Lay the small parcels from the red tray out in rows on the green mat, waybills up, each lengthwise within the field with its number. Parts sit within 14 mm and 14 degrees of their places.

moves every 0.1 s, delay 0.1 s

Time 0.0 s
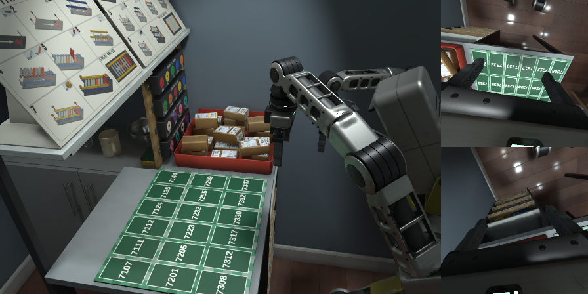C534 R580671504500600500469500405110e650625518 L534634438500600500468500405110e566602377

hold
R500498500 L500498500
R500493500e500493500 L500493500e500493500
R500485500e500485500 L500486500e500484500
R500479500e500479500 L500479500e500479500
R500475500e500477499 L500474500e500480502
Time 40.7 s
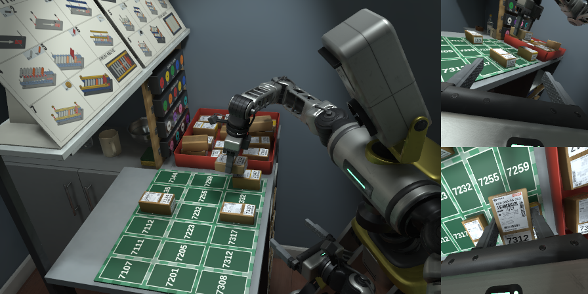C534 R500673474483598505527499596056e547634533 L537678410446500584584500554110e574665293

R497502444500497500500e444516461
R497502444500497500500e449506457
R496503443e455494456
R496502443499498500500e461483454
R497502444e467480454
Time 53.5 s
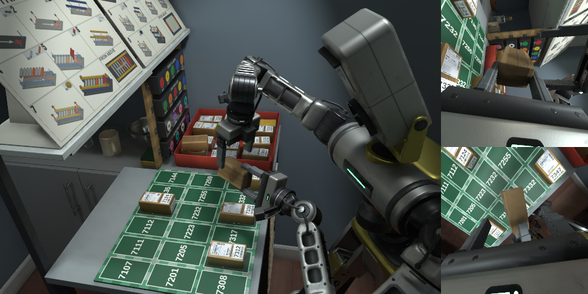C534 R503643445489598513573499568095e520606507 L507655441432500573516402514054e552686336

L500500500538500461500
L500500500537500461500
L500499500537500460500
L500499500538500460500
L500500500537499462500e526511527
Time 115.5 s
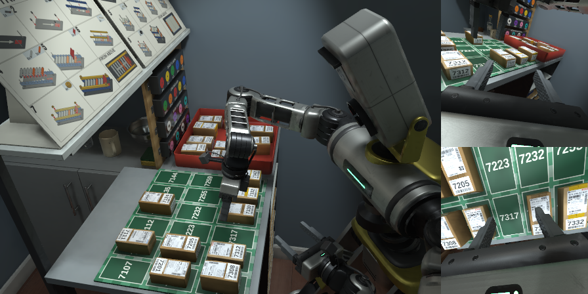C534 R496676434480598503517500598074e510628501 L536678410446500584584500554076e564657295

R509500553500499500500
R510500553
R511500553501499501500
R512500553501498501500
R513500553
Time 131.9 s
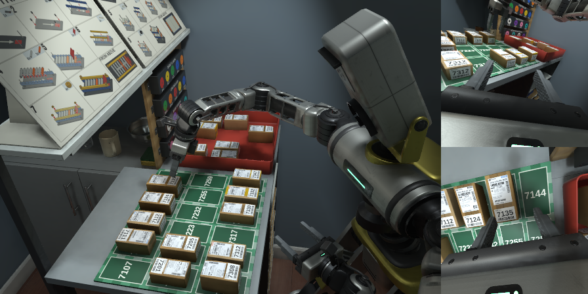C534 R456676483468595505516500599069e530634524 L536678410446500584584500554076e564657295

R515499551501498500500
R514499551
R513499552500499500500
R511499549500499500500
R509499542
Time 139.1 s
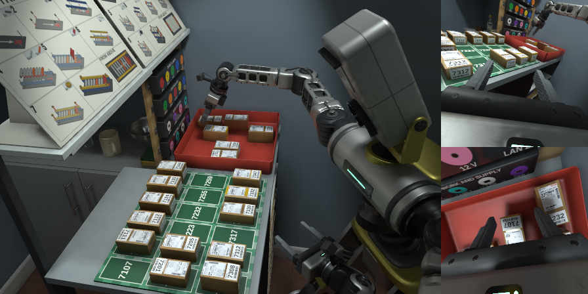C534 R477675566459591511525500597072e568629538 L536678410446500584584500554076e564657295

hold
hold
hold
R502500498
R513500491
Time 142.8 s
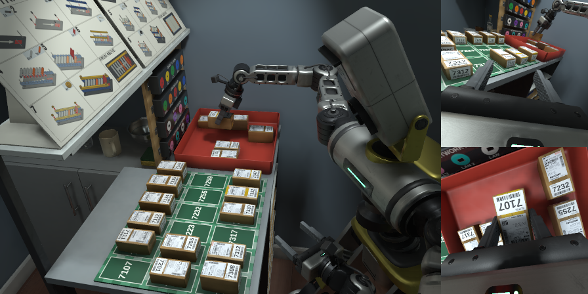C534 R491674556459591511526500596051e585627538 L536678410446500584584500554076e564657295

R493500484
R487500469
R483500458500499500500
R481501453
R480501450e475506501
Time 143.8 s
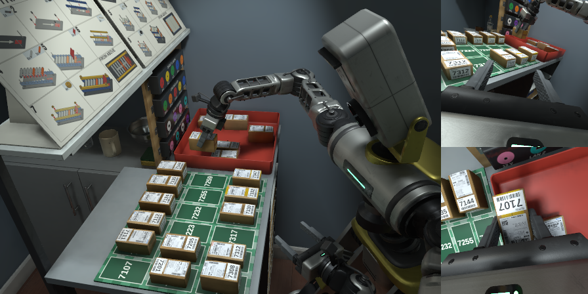C534 R474674515459590511525500597051e565630538 L536678410446500584584500554076e564657295

R480501451
R480500451500499500500
R480500450
R480500450e456506478
R481501450500499500500e458505474
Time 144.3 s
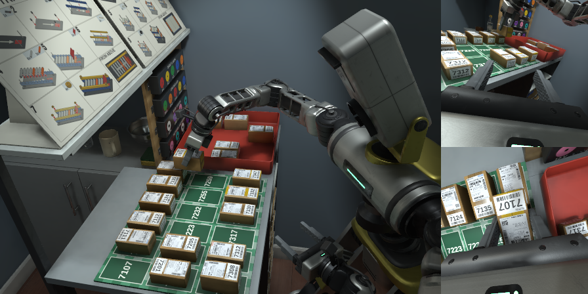C534 R463674488459591510524500597051e542636531 L536678410446500584584500554076e564657295

R480500451
R481501451
R480500451
R480500450500499500500
R481500450
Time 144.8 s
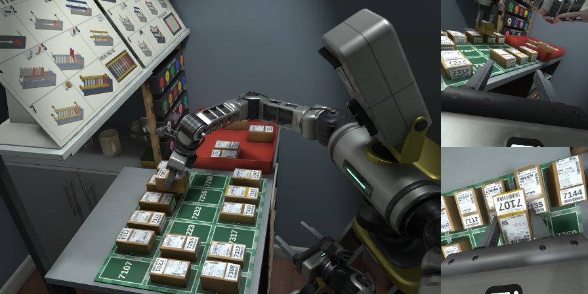C534 R452675461459591510523500597051e520639514 L536678410446500584584500554076e564657295

R481500451
R481501451500499501500
R480500450
R480500450
R480500451
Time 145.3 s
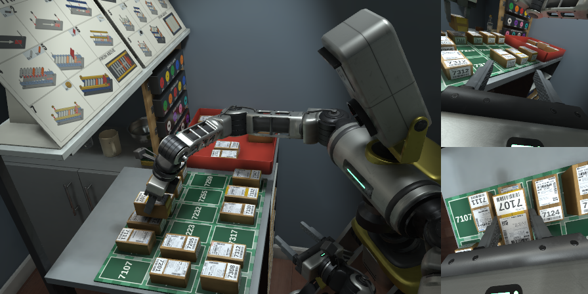C534 R441675434459591510522500598051e505639490 L536678410446500584584500554076e564657295

R481501451
R480501451
R481503451499499500500
R482510456
R485518463
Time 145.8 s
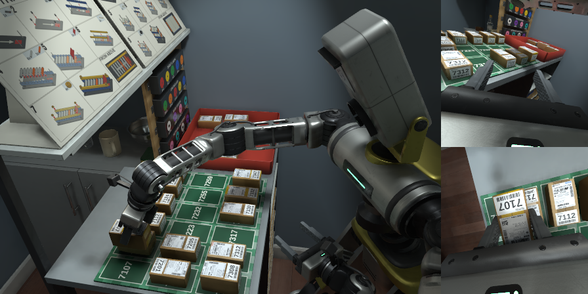C534 R430676408459591509521500598051e500636460 L536678410446500584584500554076e564657295

R489527476500500501500
R494532489
R497526497
R499515499
R500506500
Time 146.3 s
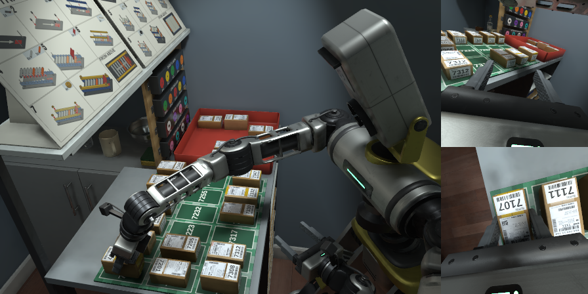C534 R426689399459591509521500598051e504640441 L536678410446500584584500554076e564657295

hold
hold
hold
R500500501500500500510
R500500501500500500506
R500499500500500500509
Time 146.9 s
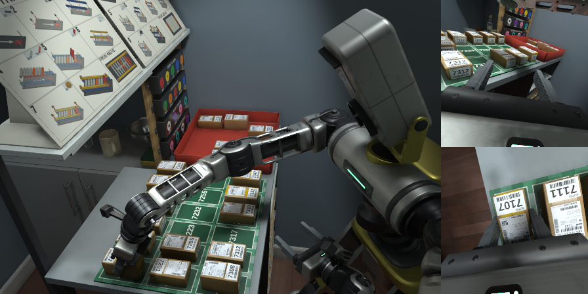C534 R427690399458591509521500598061e504640441 L536678410446500584584500554076e564657295

R500485500
R501468502
R504462511
R508468522
R511479537500500499500
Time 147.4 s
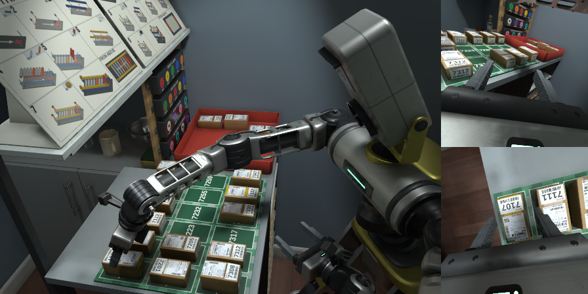C534 R427679401458590509521500598070e502636446 L536678410446500584584500554076e564657295

R515489547
R518497552
R519501553500499499500
R518503553
R518503554500500498500
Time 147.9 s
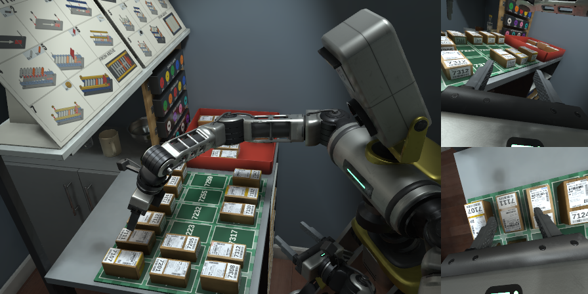C534 R436673425458591508520500598070e501637477 L536678410446500584584500554076e564657295

R518503554500500498500
R517503553
R517502553500499499500
R517502553
R517502553500499499500
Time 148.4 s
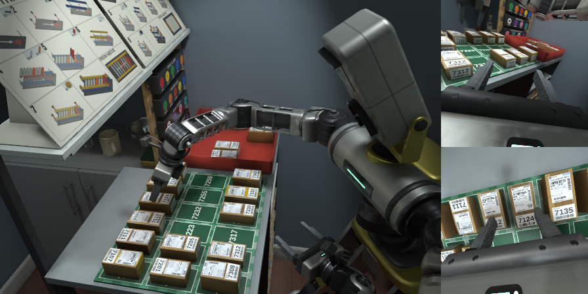C534 R445675454460591508519500598070e512639504 L536678410446500584584500554076e564657295

R516502553500499498500
R516502553
R516502553
R515502553500500499500
R514502553
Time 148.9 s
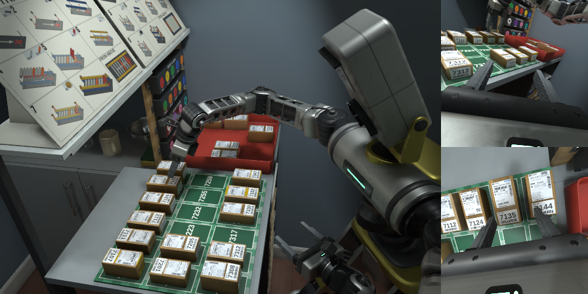C534 R455676483461592507518500598070e531638524 L536678410446500584584500554076e564657295

R514501554500499499500
R515502554
R514502554500499499500
R514502553
R514501554
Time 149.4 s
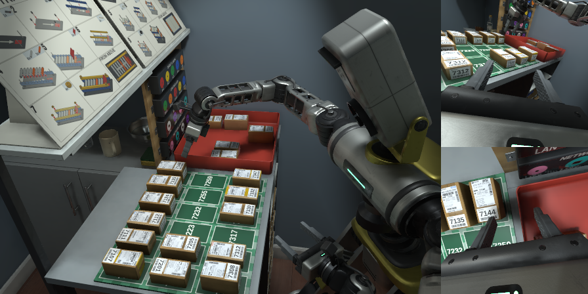C534 R463677512463593506516500599070e550633534 L536678410446500584584500554076e564657295

R514501554500500499500
R513502554
R512502554500499499500
R512502554e510500503
R513502554500499499500
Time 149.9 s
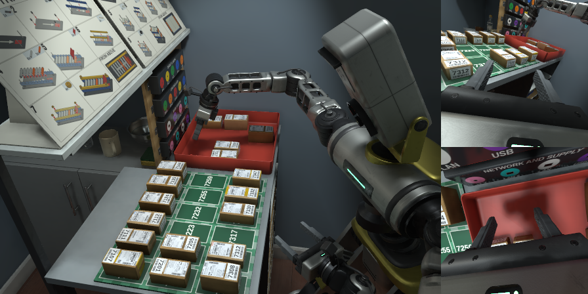C534 R470677541464593506515500599070e562629537 L536678410446500584584500554076e564657295

R512502554
R512502554
R511501554
R511501554501499499500
R510502549
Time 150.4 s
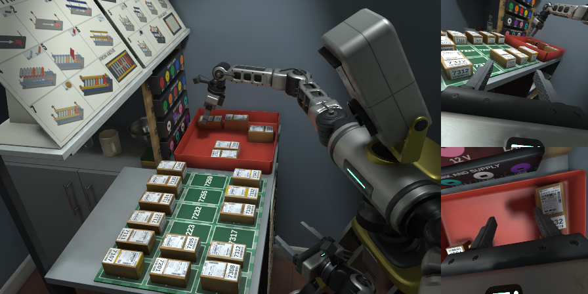C534 R477678571465594505514501599070e562630537 L536678410446500584584500554076e564657295

R509502540
R506501524
R502500509
hold
hold
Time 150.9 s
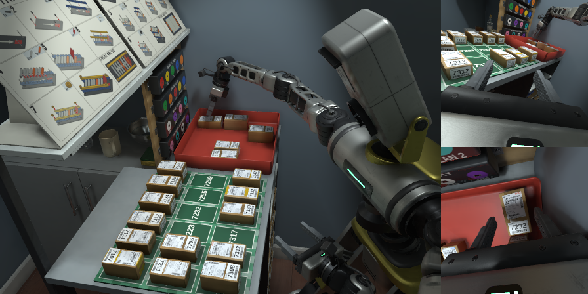C534 R481679587466594505514500599070e552632535 L536678410446500584584500554076e564657295

hold
hold
R499514500
R497527499499500499500
R496534499
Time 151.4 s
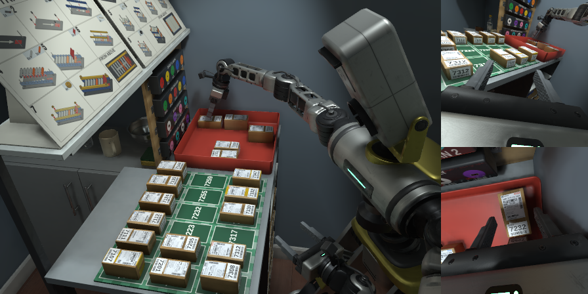C534 R481683588466594505514499599070e552633535 L537678410446500584584500554076e564657295

R496533499
R498522499
R499510499
hold
hold
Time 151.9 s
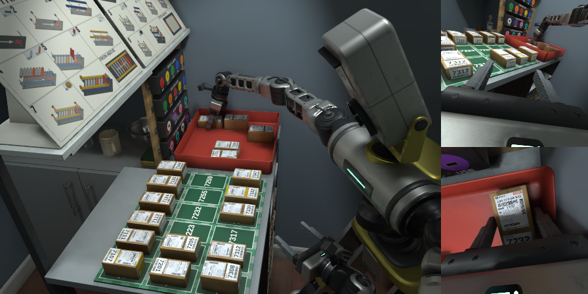C534 R480694587466594505514500599070e549636534 L536678410446500584584500554076e564657295

R500500500500501500481
hold
R500500501500500500500
hold
R500497500
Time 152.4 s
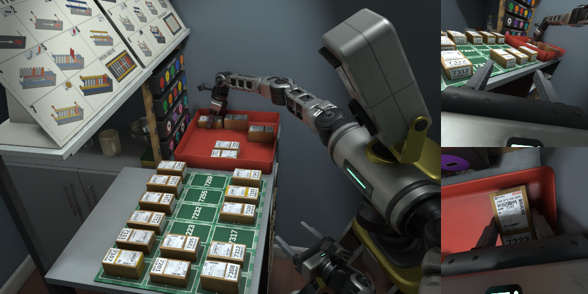C534 R480694587466594505515500599057e549636534 L536678410446500584584500554076e564657295

R500483499500500500493
R500467499500500500504
R500459500
R500463500
R500478500
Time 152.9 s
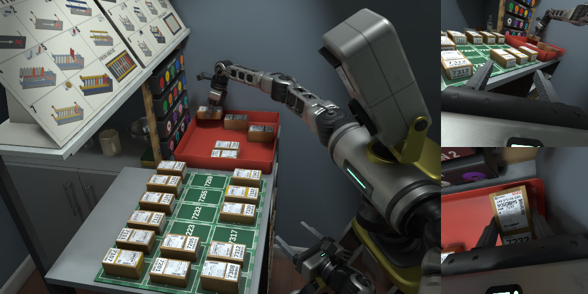C534 R480681587466594505514500599057e550633534 L536678410446500584584500554076e564657295

hold
hold
hold
hold
hold
R498499484
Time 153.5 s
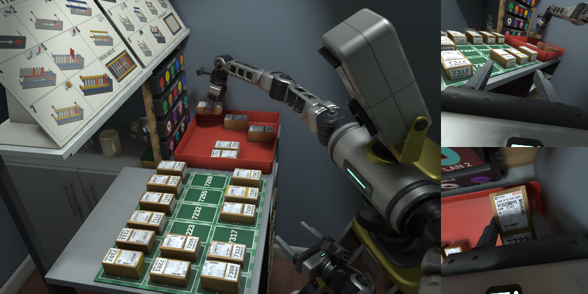C534 R480677587467594505514500599057e549633534 L536678410446500584584500554076e564657295

R497499466
R499500454500501500500
R499501448e530494507
R498501445e522498504
R497500445
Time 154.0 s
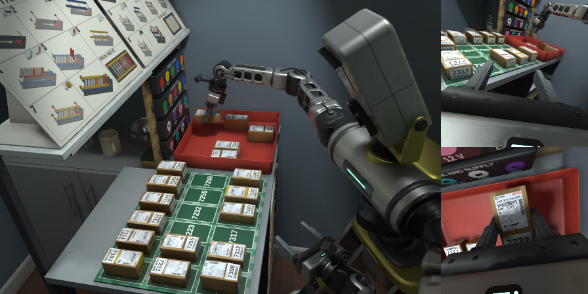C534 R478678566466594506516499599057e563630537 L536678410446500584584500554076e564657295

R497500445499501500500
R497500445
R497500446500501500500
R498501446
R497501446499501500500
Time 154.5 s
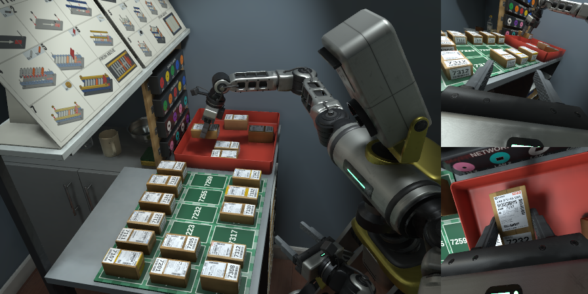C534 R476678537466594506517499599057e567629538 L536678410446500584584500554076e564657295

R497501446
R497500446500501500500
R497500447500501500500
R498500447
R498501446500501500500
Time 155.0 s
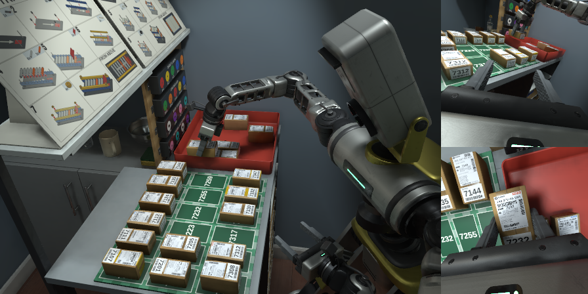C534 R475678508466594507519500598057e559631537 L536678410446500584584500554076e564657295

R497501446
R497501446499501499500e462509486
R497500446e461507482
R497500446
R498502446500500500500
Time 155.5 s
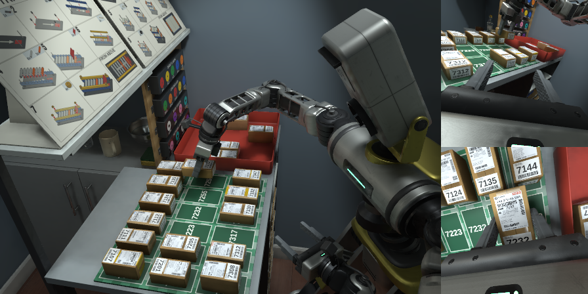C534 R473678478467594507520500598057e540636530 L536678410446500584584500554076e564657295

R497504447
R497510452
R498518458
R499527472
R500532486
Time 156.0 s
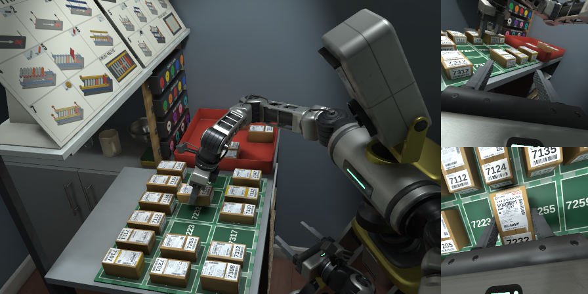C534 R471684453467594507520500598057e521641515 L536678410446500584584500554076e564657295

R500526496
R500514499
R500505500
hold
hold
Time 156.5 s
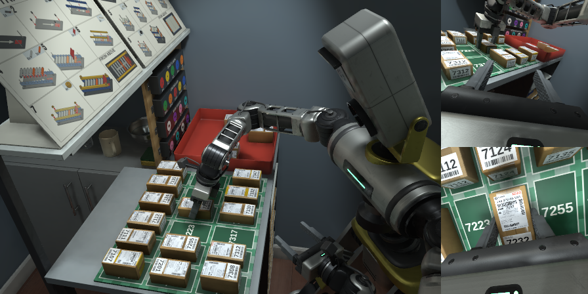C534 R471694451467594507521500598057e519646512 L536678410446500584584500554076e564657295

R500500501500501500510
R500500501500501500507
hold
hold
R500492500
R500475500
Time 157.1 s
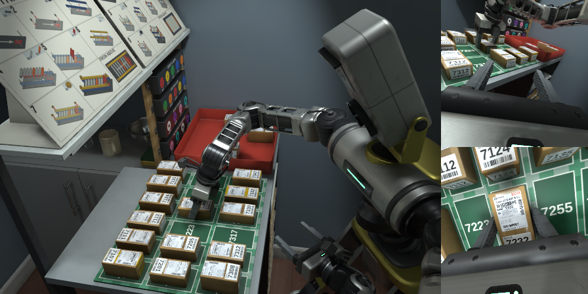C534 R471694451467594507521500598064e519646512 L536678410446500584584500554076e564657295

R501464503
R504465511
R507473524500499499503
R511483540500499498500
R514491550 L500500500
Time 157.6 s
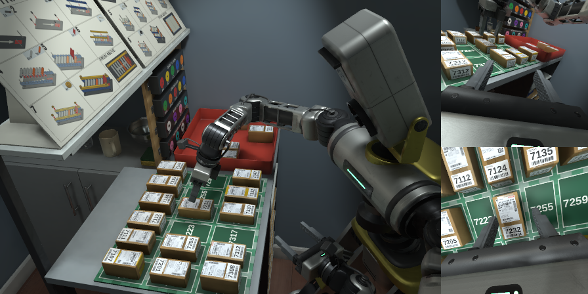C534 R473679456467594507521500598066e522640516 L536678410446500584584500554076e564657295

R515497554500500498500
R515499554499499498500
R515501554499499498500
R515500555500499498500
R515500555500500497500
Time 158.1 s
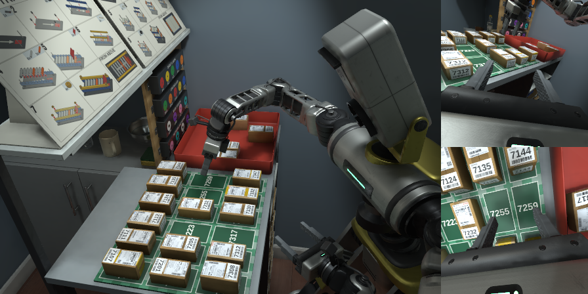C534 R481676484470595505519501598067e547634533 L536678410446500584584500554076e564657295

R515500555500500497500
R516500554500499498500e542491507
R516500554500499498500
R515500554500499498500
R515500555500499497500
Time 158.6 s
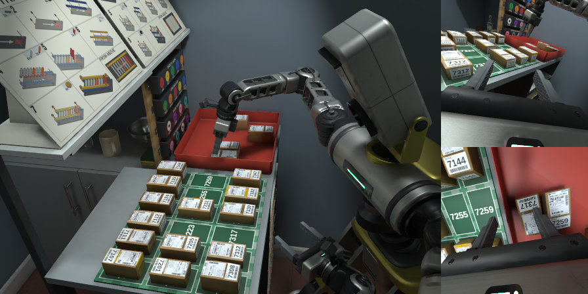C534 R490676514474596504518500598067e571628538 L536678410446500584584500554076e564657295

R515500555
R515500554500500498500e518499499
R515500554500499498500
R515499555500499498500
R516500554500499498500
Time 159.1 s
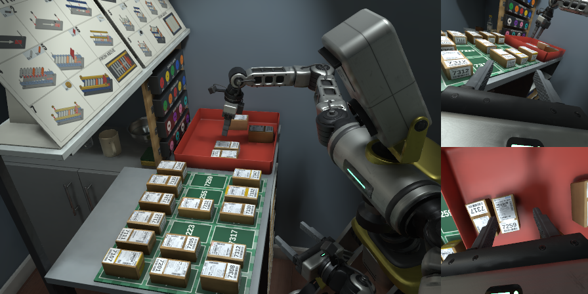C534 R498676544478597503517501599067e582626538 L536678410446500584584500554076e564657295

R516500554500499498500
R515500555501499498500e494504501
R514500551501500498500
R512500545500500498500
R509500533
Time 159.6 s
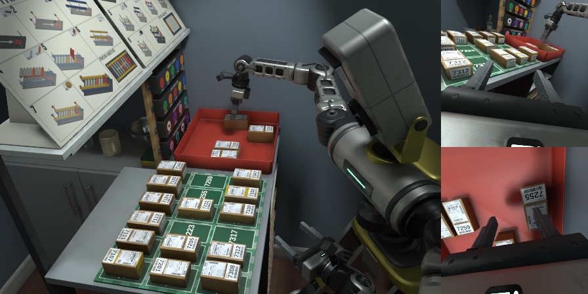C534 R507676573481598503516500599067e581626538 L536678410446500584584500554076e564657295

R504500516
hold
hold
hold
R499513500
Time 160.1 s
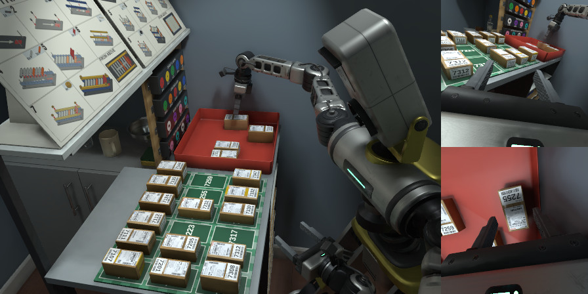C534 R510676581483598502515501599067e578627538 L536678410446500584584500554076e564657295

R498526500
R497533499
R497532499
R498521499
R499509500
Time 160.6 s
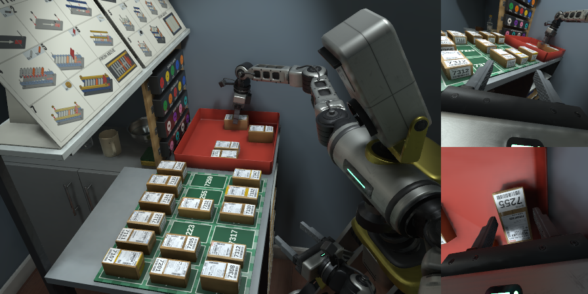C534 R509689581483598502516500599067e577628538 L536678410446500584584500554076e564657295

R500503500
hold
hold
R500499500501500500479
hold
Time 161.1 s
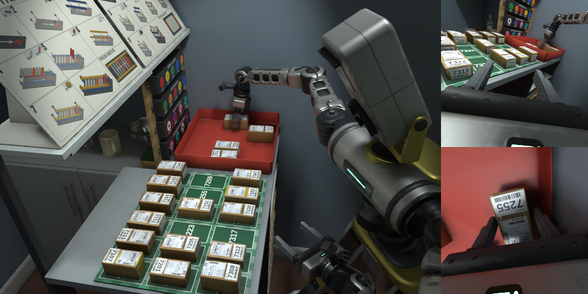C534 R508691581483598502515500599067e576628538 L536678410446500584584500554076e564657295

hold
hold
R500497500
R500483500500500500494
R500467499e503500500
